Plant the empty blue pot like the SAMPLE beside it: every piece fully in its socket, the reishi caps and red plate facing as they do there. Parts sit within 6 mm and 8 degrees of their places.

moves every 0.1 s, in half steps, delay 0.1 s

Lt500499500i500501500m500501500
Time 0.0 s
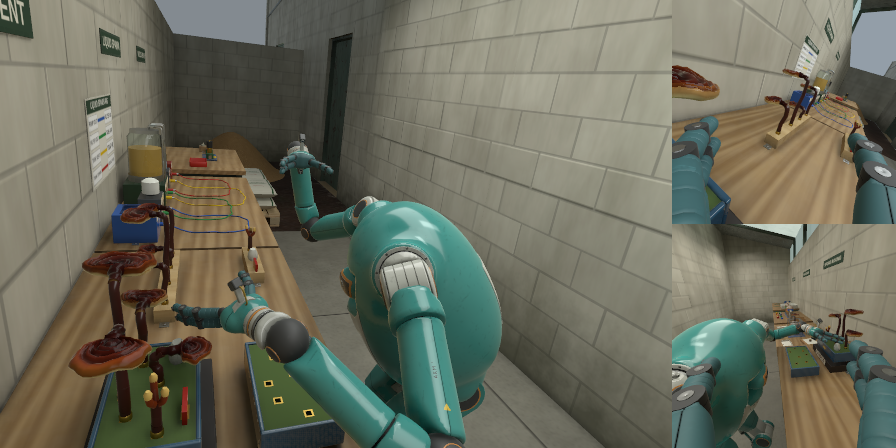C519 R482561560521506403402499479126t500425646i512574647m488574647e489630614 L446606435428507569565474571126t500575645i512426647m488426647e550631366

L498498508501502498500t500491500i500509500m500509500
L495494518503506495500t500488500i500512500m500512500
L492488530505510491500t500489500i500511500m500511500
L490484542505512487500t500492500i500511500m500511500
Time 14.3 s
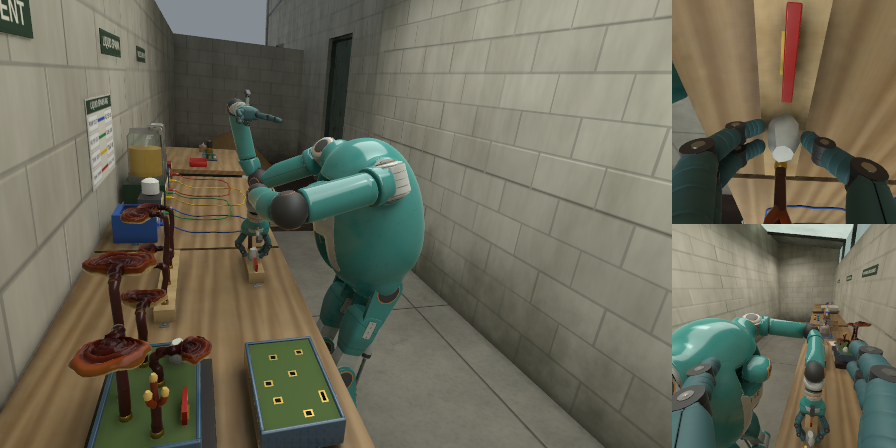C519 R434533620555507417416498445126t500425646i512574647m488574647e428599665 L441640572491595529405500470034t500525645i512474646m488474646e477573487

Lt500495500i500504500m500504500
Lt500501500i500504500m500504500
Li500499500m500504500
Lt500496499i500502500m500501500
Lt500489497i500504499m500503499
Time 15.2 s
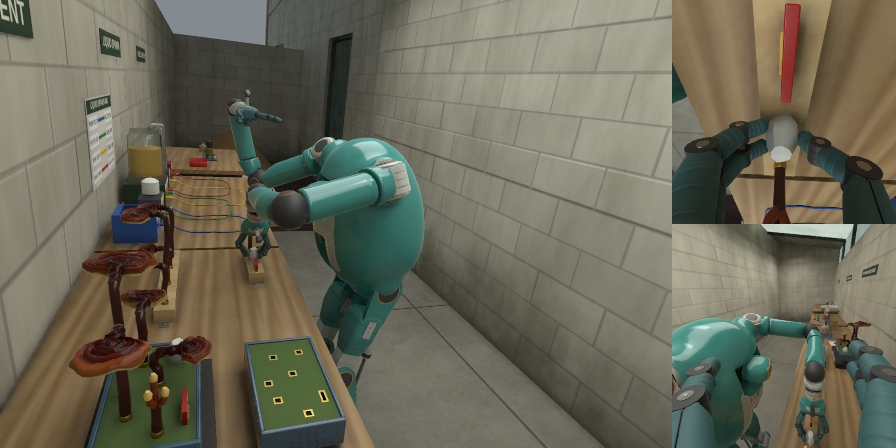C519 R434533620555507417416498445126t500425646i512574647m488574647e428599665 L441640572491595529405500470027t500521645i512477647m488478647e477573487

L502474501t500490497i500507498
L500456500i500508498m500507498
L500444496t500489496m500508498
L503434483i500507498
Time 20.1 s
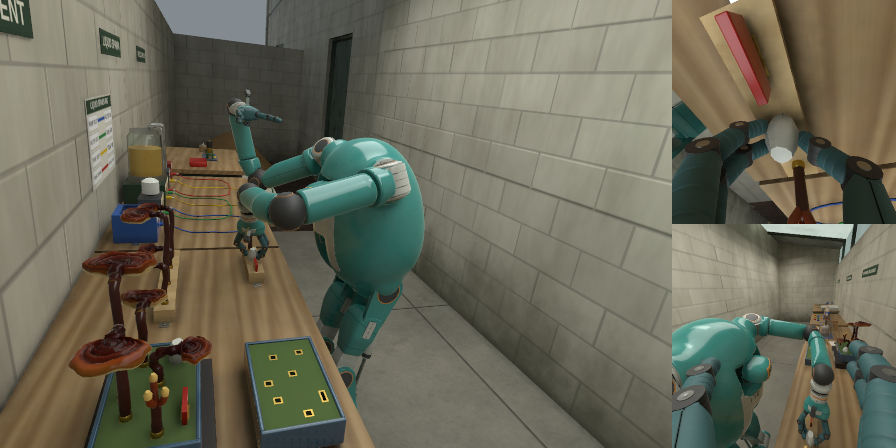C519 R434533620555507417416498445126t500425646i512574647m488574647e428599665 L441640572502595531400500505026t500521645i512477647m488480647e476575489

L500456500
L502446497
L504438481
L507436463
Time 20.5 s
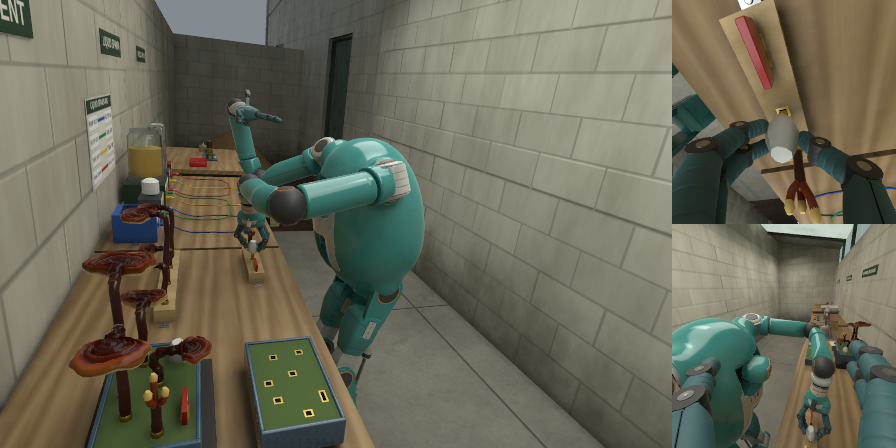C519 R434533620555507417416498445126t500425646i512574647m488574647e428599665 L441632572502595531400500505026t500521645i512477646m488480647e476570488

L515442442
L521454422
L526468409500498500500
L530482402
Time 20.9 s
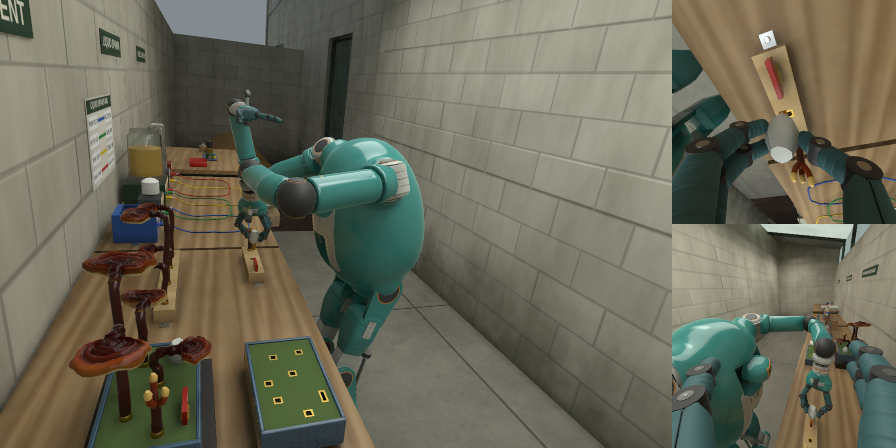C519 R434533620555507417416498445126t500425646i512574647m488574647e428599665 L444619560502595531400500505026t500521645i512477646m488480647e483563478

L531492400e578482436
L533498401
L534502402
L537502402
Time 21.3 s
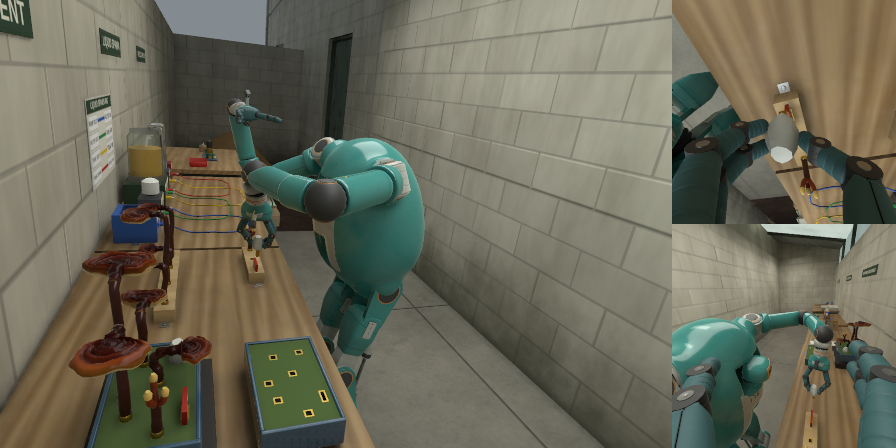C519 R434533620555507417416499445126t500425646i512574647m488574647e428599665 L451617538501595531400500504026t500521645i512477646m488480647e500559463

L537504402
L538506404499498497500
L538506404
L539506403
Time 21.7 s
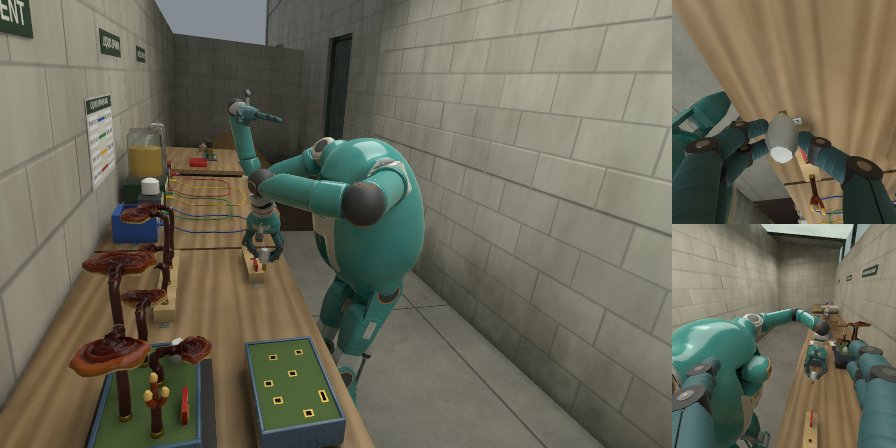C519 R434533620555507416416498445126t500425646i512574647m488574647e428599665 L459618516502595532400500503026t500521645i512477646m488480647e520557455

L539506403
L538506404
L540506405498498499500
L541506404
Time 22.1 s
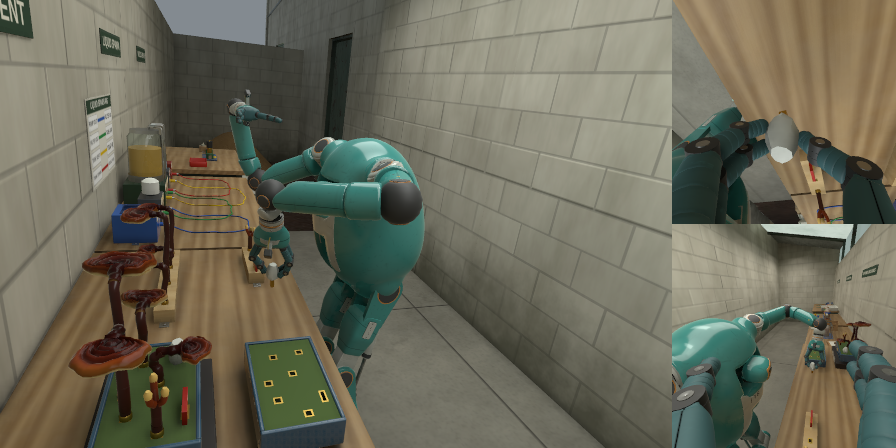C519 R434533620555507416416498445126t500425646i512574647m488574647e428599665 L468619495502595532400501503026t500521645i512477646m488480647e538553452

L541506404
L541506404
L542506405
L542504405
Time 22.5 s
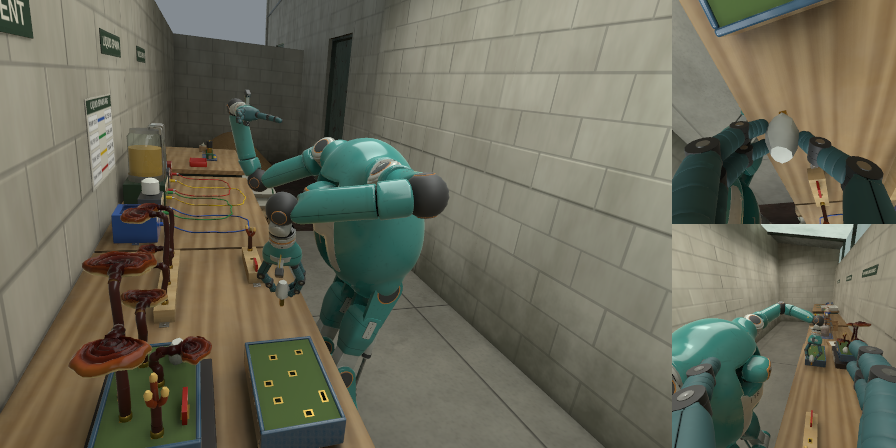C519 R434533620555507417416498445126t500425646i512574647m488574647e428599665 L477621474502595531400501502026t500521645i512477646m488480647e550548453

L540504408
L539506411
L534506423
L528506438
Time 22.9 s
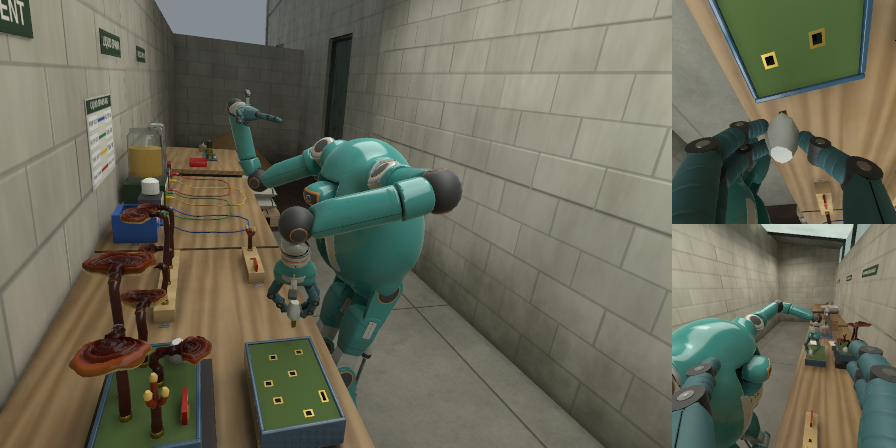C519 R434533620555507416416498445126t500425646i512574647m488574647e428599665 L487622453502595532400501502026t500521645i512477646m488480647e556546454

L520506456
L513504473
L505502487
L502502497
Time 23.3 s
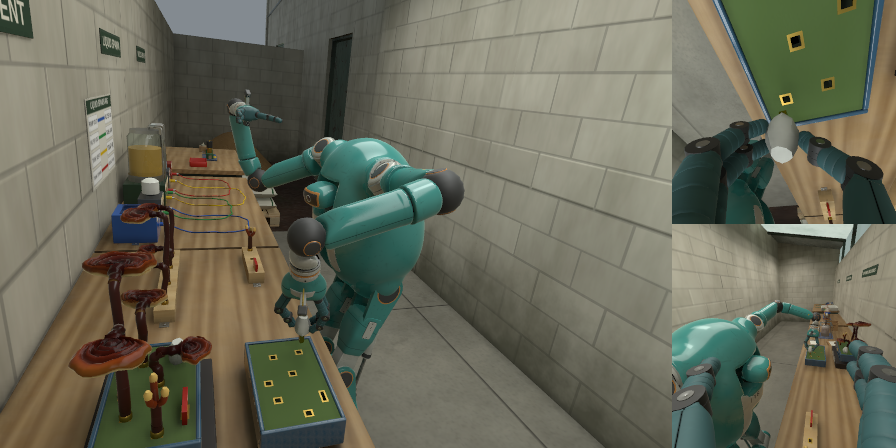C519 R434533620555507417416498445126t500425646i512574647m488574647e428599665 L492623443501595532400501502026t500521645i512477646m488480647e556546455

hold
hold
hold
L497502498
L494504494e492498498
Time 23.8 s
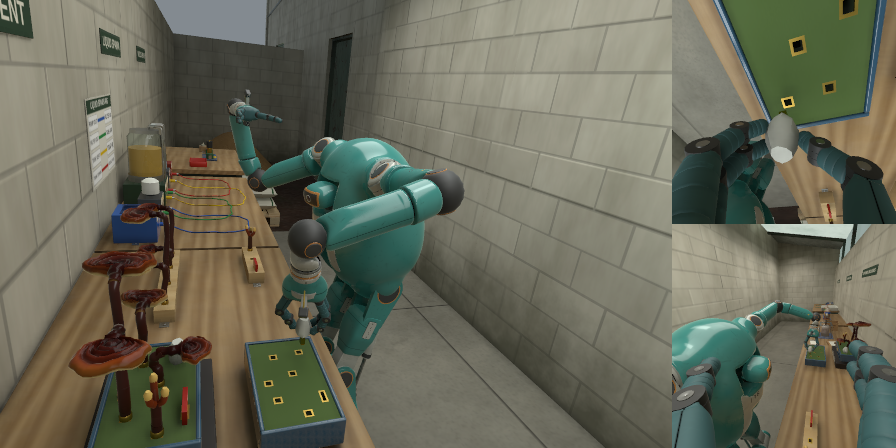C519 R434533620555507417416498445126t500425646i512574647m488574647e428599665 L492624442502595531400501502026t500521645i512477646m488480647e556546455

L494506494498502499500
L495508497
L498510499500502500500
L499510497499502502500
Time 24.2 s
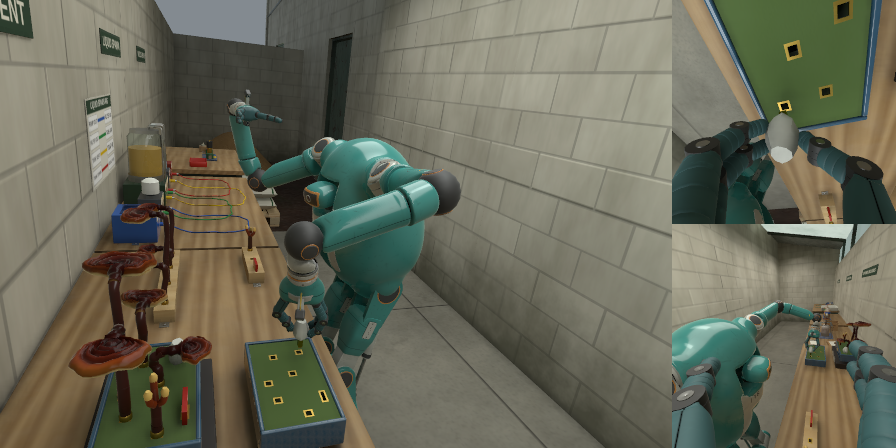C519 R434533620555507417416498445126t500425646i512574647m488574647e428599665 L491625442502595531400501503026t500521645i512477646m488480647e555547454

L498510499
L500510500
L500508500
L500508500
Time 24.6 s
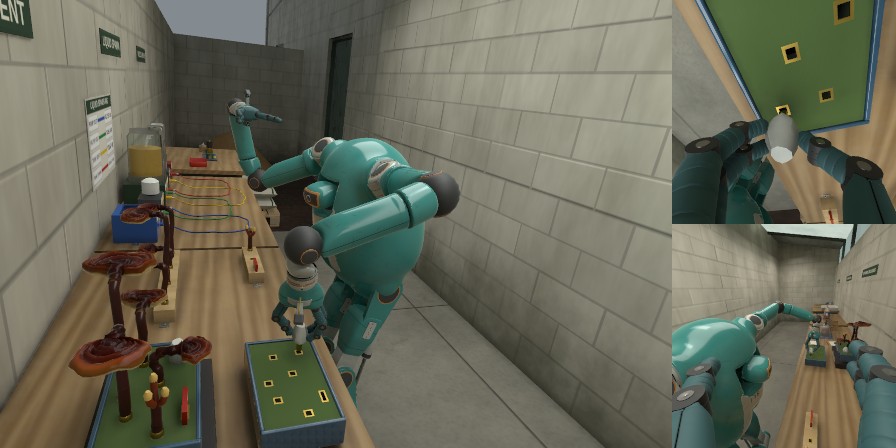C519 R434533620555507417416498445126t500425646i512574647m488574647e428599665 L491627441502595530400501504026t500521645i512477646m488480647e554548454

L500508500
L500508500
L500508500
L500508500
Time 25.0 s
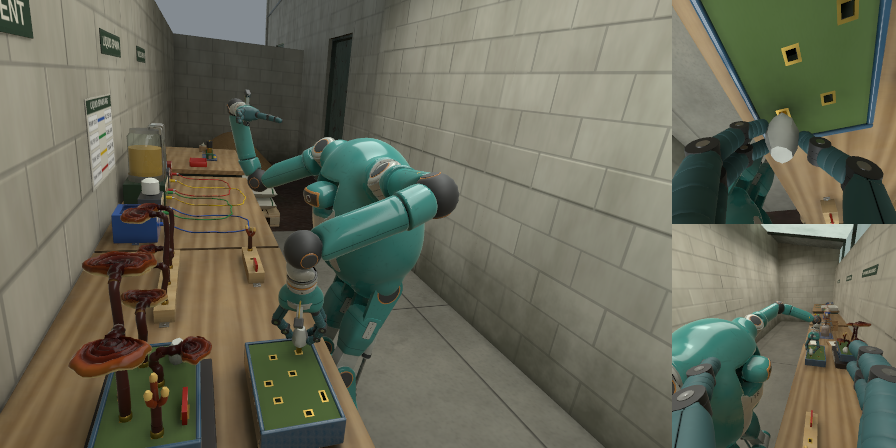C519 R434533620555507417416498445126t500425646i512574647m488574647e428599665 L491629441502595530400501504026t500521645i512477646m488480647e554548454

L500510500
L500510500
L500510500
L500510500
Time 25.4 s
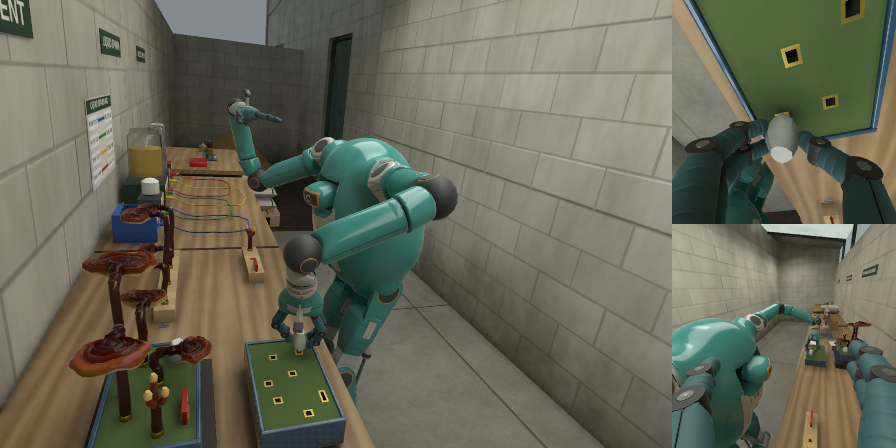C519 R434533620555507417416498445126t500425646i512574647m488574647e428599665 L491631441502595530400501504026t500521645i512477646m488480647e553549454

L500510500
L500510500
L498512499
L498512499
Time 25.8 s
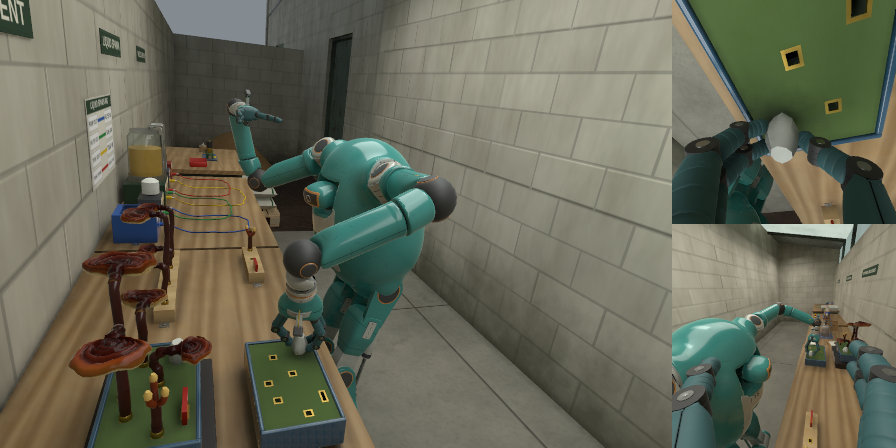C519 R434533620555507417416498445126t500425646i512574647m488574647e428599665 L491634441502595530400501504026t500521645i512477646m488480647e553550453

L500510500
L500508500
L500508500
L500500500
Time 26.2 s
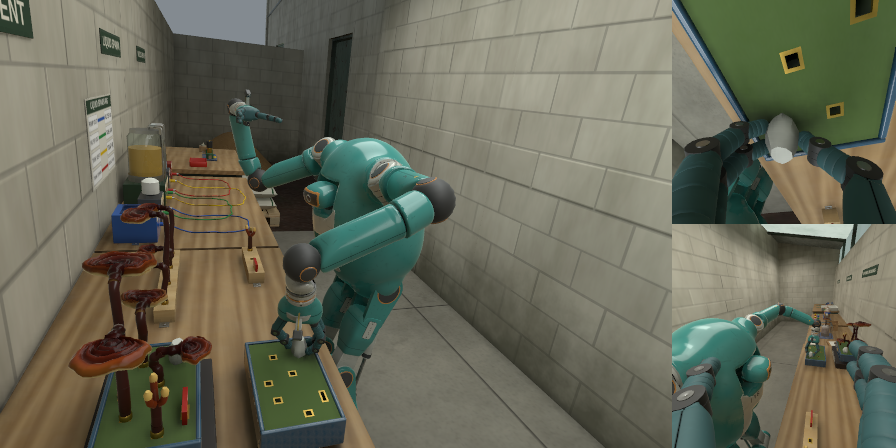C519 R434533621555507417416498445126t500425646i512574647m488574647e428599665 L491636441502595530400501504026t500521645i512477646m488480646e553551453

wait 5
Lt500493498i500506498m500506498
Lt500499500i500501500m500501500
L500502500t500501500i500499500m500499500
Lt500502500i500498500m500498500
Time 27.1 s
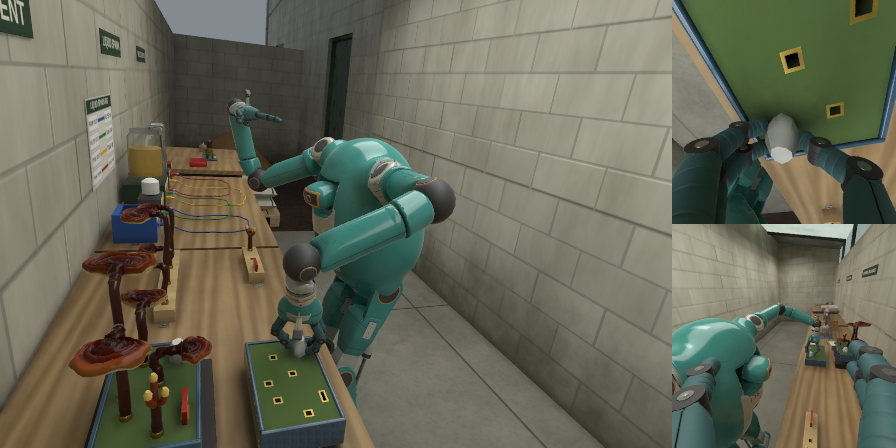C519 R434533620555507417416498445126t500425646i512574647m488574647e428599665 L491635441502595530400501504028t500522646i512476646m488479647e553551453

Lt500504500i500497500m500496500
Lt500507500i500494500m500493500
Lt500508500i500493500m500492500
Lt500505500i500497500
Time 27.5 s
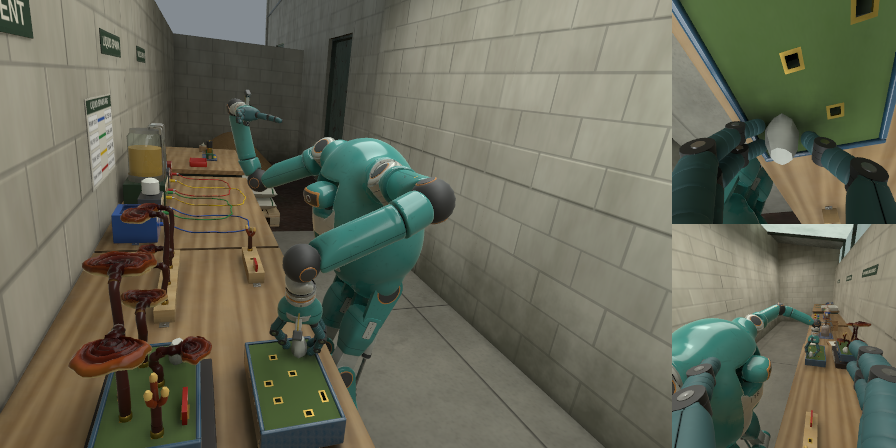C519 R434533620555507417416498445126t500425646i512574647m488574647e428599665 L491636441502595530400501504038t500528646i512472647m488474647e553551453

Lm500497500
hold
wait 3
L500496500
L498492499
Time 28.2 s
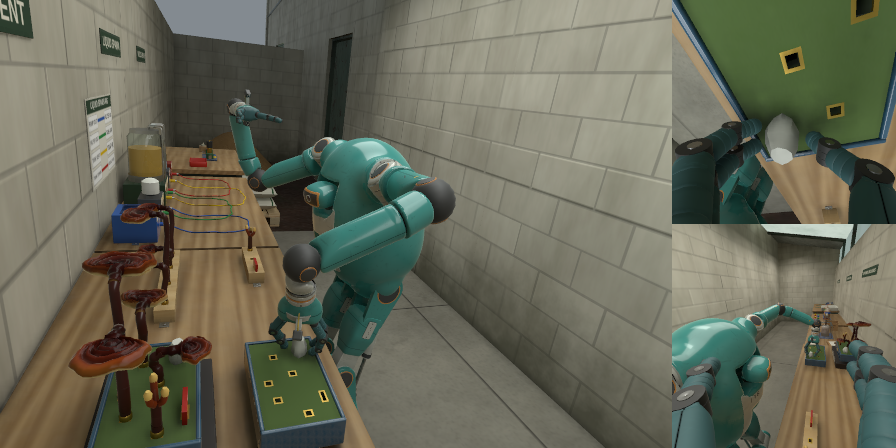C519 R434533620555507417416498445126t500425646i512574647m488574647e428599665 L491636441502595530400501504044t500531646i512470647m488470647e553551453

L498482496
L493472496
L485464503
L471460518
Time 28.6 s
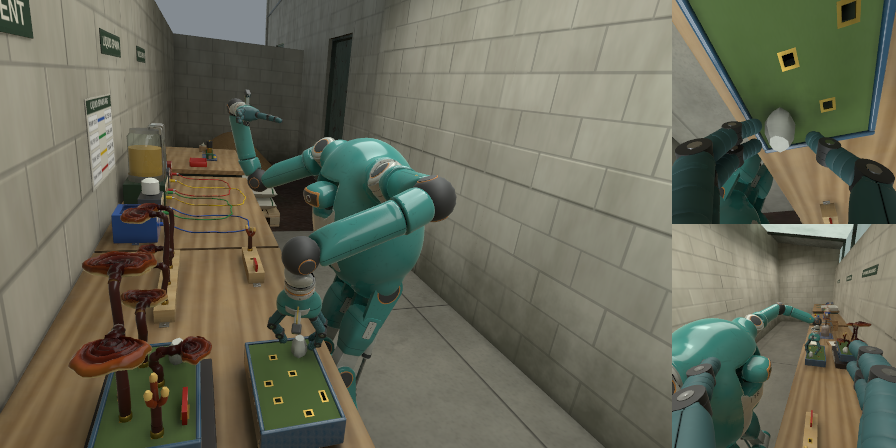C519 R434533620555507417416498445126t500425646i512574647m488574647e428599665 L489631441502595530400501504044t500531646i512470647m488470647e553550453

L455462539498498499500
L442466557493494501500
L443474573486492504500
L446482584479490509500
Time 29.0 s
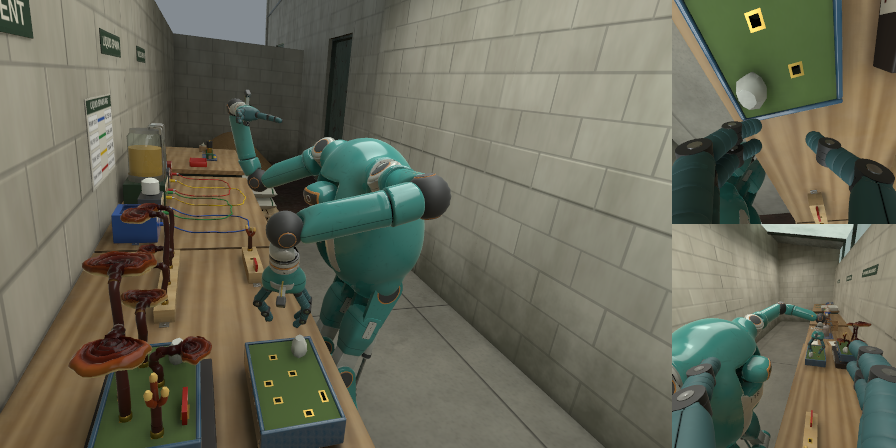C519 R434533620555507417416498445126t500425646i512574647m488574647e428599665 L479623450501597526400501501044t500531646i512470647m488470647e550549453

L452490590473490512500
L455496592471488516500
L459502594471488518500
L465506595476490518500e463510497
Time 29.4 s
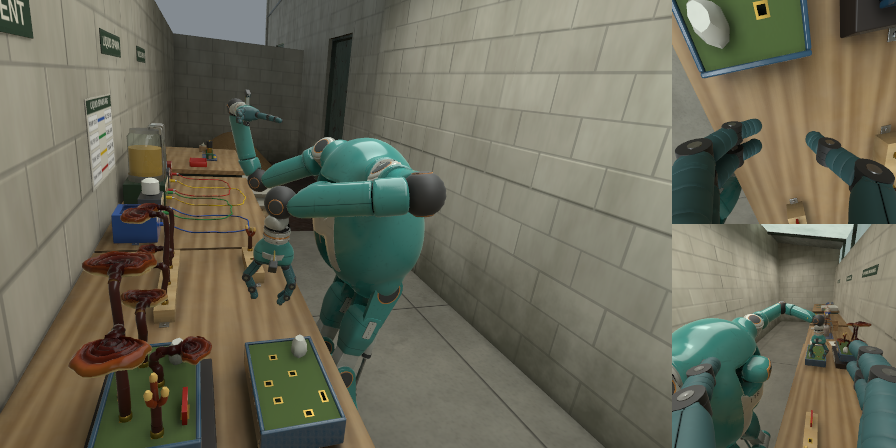C519 R434533620555507417416498445126t500425646i512574647m488574647e428599665 L468621469490599505401490494044t500531646i512470647m488470647e547548453

L470508598480490519500e448518498
L472510599488488516500e436528500
L474514598501490510500
L475514596513492505500
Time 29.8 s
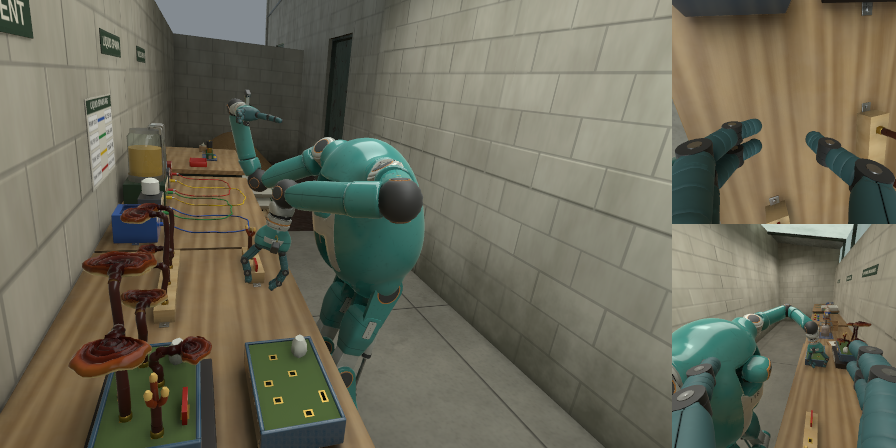C519 R434533620555507417416498445126t500425646i512574647m488574647e428599665 L461623491478597491403477489044t500531646i512470647m488470647e536552453

L478514596524494498500
L481514595530494492500
L483516596534494489500
L483518596534494489500e446534518
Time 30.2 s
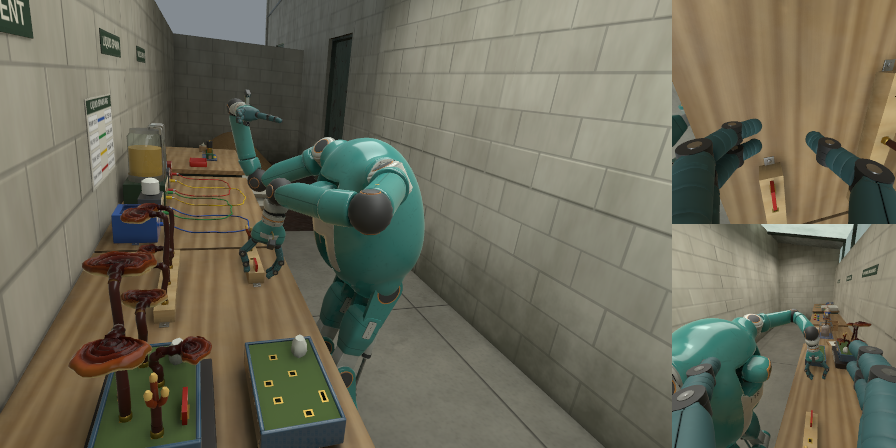C519 R434533620555507417416498445126t500425646i512574647m488574647e428599665 L456626512481598508404482480044t500531646i512470647m488470647e522561454

L484516597530496487500e443532523
L484514597526496487500
L484510594518494489500
L483510587511494493500
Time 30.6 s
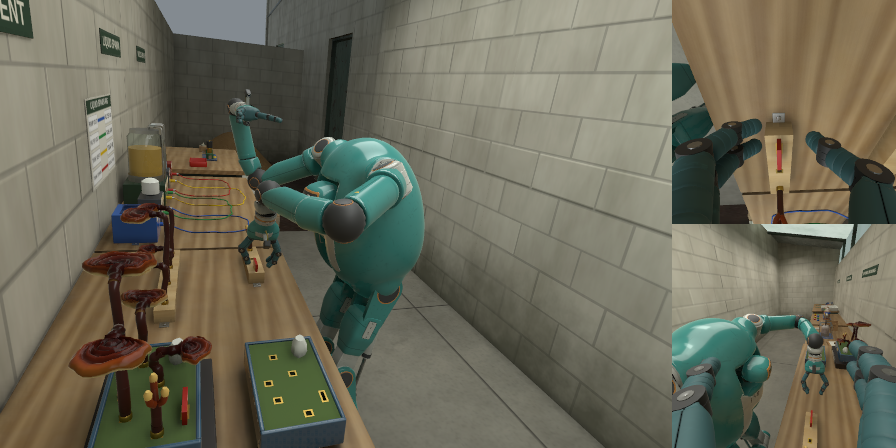C519 R434532620555507417416498445126t500425646i512574647m488574647e428599665 L452629534489596527404496474044t500531646i512470647m488470647e509568460

L481504574506496497500
L484502557504498498500
L488502537
L491502520
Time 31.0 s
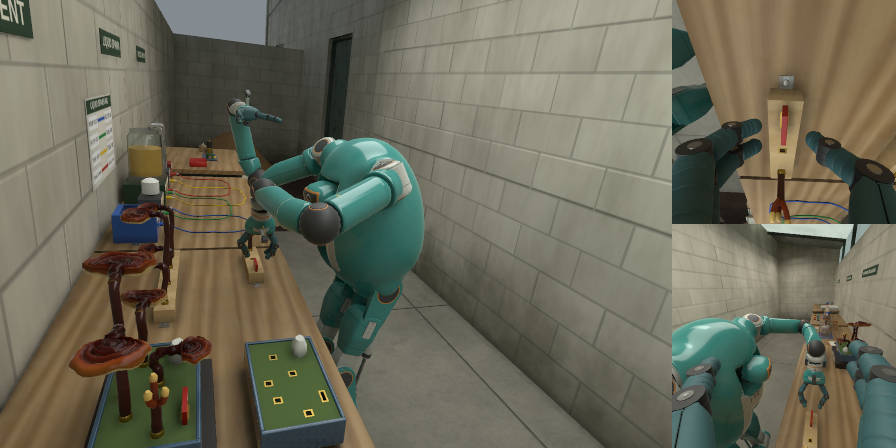C519 R434533620555507417416498445126t500425646i512574647m488574647e428599665 L449630549491595531404501471044t500531646i512470647m488470647e496574468

L495502509
hold
hold
L498516503501498503500t500497500i500503500m500503500
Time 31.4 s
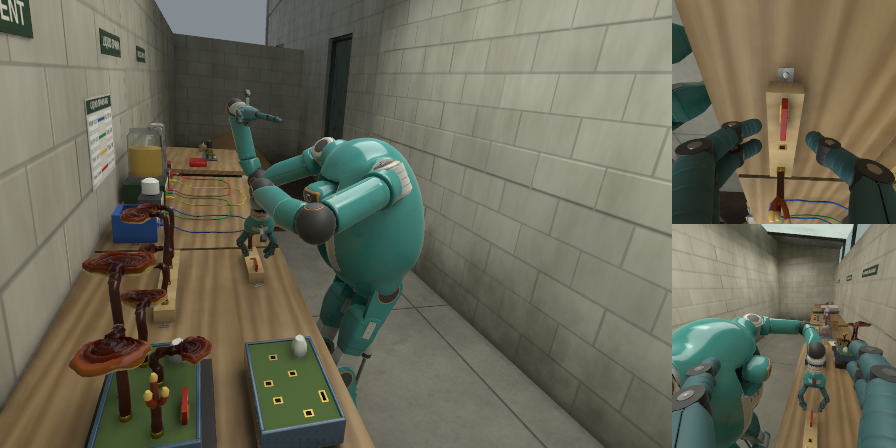C519 R434533620555507417416498445126t500425646i512574647m488574647e428599665 L448631551491595531404501471044t500531646i512470647m488470647e494575470

L497532510t500495500i500505500m500505500
L498538512t500495500i500505500m500505500
L496534511t500495500i500505500m500505500
L498526508t500495500i500505500m500505500
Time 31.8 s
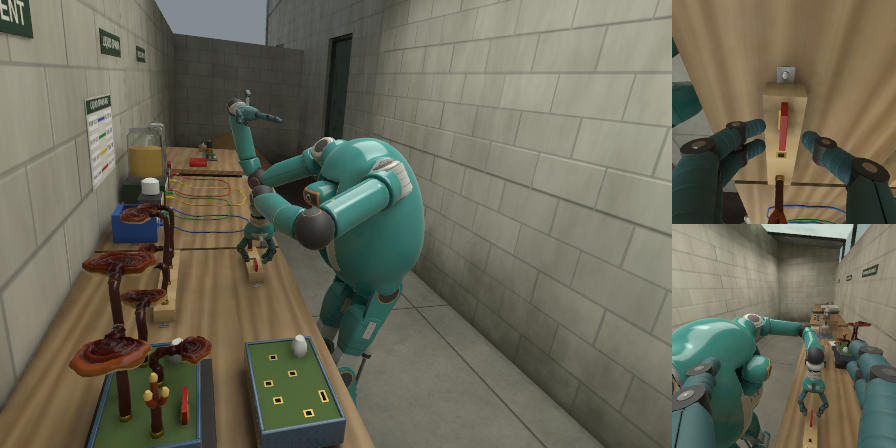C519 R434533620555507417416498445126t500425646i512574647m488574647e428599665 L447637553490594531404500470035t500526646i512474647m488474647e493579471

L499518506t500495500i500505500m500505500
Lt500495500i500505500m500505500
Lt500495500i500505500m500505500
Lt500495500i500505500m500505500
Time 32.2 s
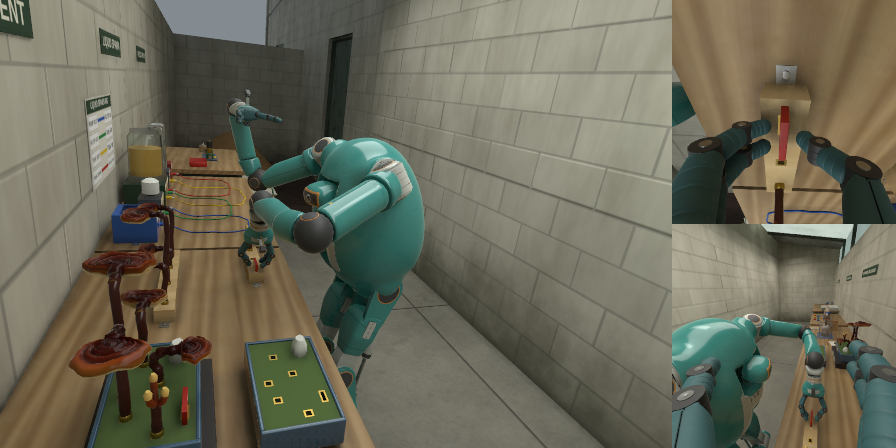C519 R434533620555507417416498445126t500425646i512574647m488574647e428599665 L447640554490594531404500470024t500520646i512480647m488480647e493581472

Lt500495500i500505500m500505500
Lt500495500i500505500m500505500
Lt500495500i500505500m500505500
Lt500495500i500505500m500505500
